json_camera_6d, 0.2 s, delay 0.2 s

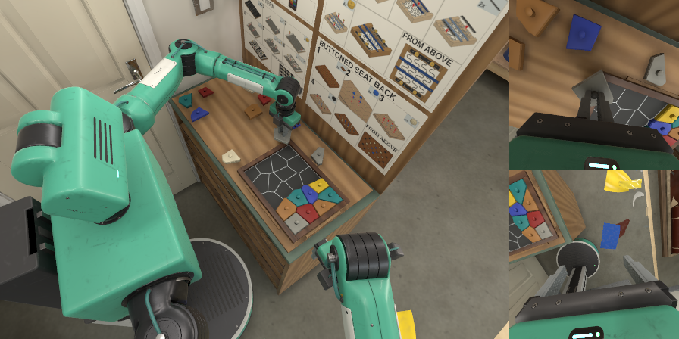R 170 244 627, 2 51 86, 44 77 -47, 110. L 109 -147 1096, 2 51 86, 70 60 -38, 13. Base. Camera 965, -2 -51 -86
{"right": {"position": [0.170, 0.244, 0.627], "rotation": [0.897, -0.388, 0.211, 0.441, 0.765, -0.469], "gripper": 0.110}, "left": {"position": [0.109, -0.147, 1.096], "rotation": [0.710, -0.611, 0.349, 0.704, 0.603, -0.375], "gripper": 0.013}, "base": [0.000, 0.000, 0.000]}

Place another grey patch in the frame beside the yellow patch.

{"right": {"position": [0.170, 0.244, 0.627], "rotation": [0.897, -0.388, 0.211, 0.441, 0.766, -0.468], "gripper": 0.110}, "left": {"position": [0.169, -0.060, 1.045], "rotation": [0.977, -0.197, 0.084, 0.212, 0.835, -0.507], "gripper": 0.000}, "base": [0.000, 0.000, 0.000]}
